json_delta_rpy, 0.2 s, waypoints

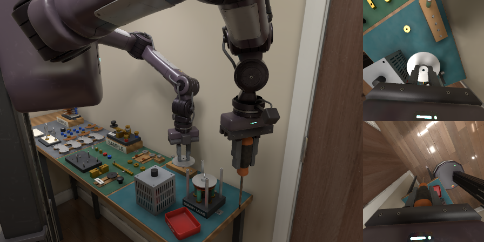R 431 -249 334, 0 0 -100, -100 -1 0, 29. L 417 142 145, 0 0 -100, 100 -6 0, 22. Base. Camera 116 -721 647, 30 88 -36, 94 -33 -1

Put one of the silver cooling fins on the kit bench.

{"right": {"position": {"x": 0.3, "y": -0.6, "z": -0.1}, "grip": 0.00}, "left": {"position": {"x": -5.6, "y": 18.0, "z": -46.6}, "rotation": {"roll": 0.0, "pitch": -0.1, "yaw": 0.1}, "grip": 0.00}}
